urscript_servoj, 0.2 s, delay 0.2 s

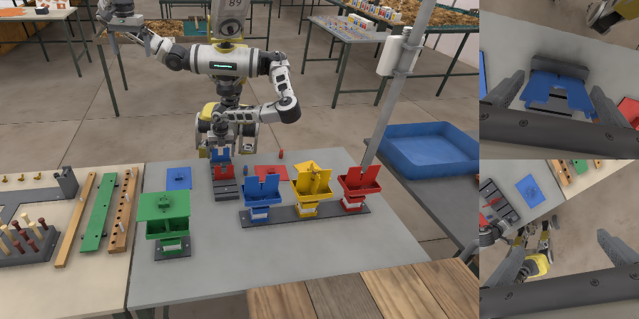R joints 167 56 -125 101 -46 115 -138, 301 -300 1317, 0 0 -100, 0 -100 0, 110. L joints 79 15 -111 118 68 -74 -55, 266 12 863, 0 0 -100, -28 96 0, 100. Torso joints 467. Base. Camera 1296 199 1651, -79 -8 -61, -12 99 3
servoj([2.9106, 0.9830, -2.1756, 1.7670, -0.7984, 2.0039, -2.4040]) # right
rq_move(0) # right
servoj([1.3748, 0.2583, -1.9445, 2.0603, 1.1937, -1.2938, -0.9653]) # left
rq_move(22) # left
set_torso([0.467])
set_base([0.000, 0.000, 0.0000])

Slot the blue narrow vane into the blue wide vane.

rq_move(90) # left
